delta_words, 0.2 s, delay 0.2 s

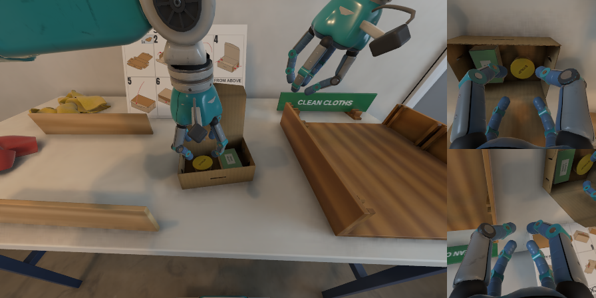R 156 91 312, -24 93 26, -70 -35 62, 26, tips 0 -20 124, 19 0 123, 0 20 123, -20 0 123. L -47 192 244, -2 99 14, -58 10 -81, 56, tips 0 35 123, 36 0 123, 0 -35 123, -36 0 123. Base. Head 0 40. Camera 1068, 0 64 76, 100 0 0

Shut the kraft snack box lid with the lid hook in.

R left 79 down 1 away 38 tipaway 3 cw 1 tipright 2 open 1t500500500i500500500m500499499r500500500 L left 61 up 46 near 25 cw 2 tipright 10 close 25t500487500i486500500m500514500r514500500 B500500500
